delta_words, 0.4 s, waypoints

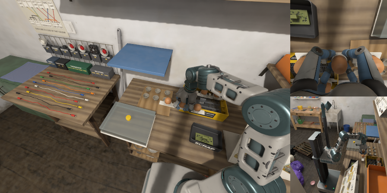R 235 572 434, 2 100 7, -46 -6 89, 37, tips 0 -26 156, 28 0 156, 0 31 157, -29 0 156. Base. Head 18 48. Camera 1548, 0 74 67, 100 0 0

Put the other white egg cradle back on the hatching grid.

R right 136 down 8 away 45 tipaway 2 tipright 1 close 15t500511495i481498491m500478490r520498491 B500500500 E499500
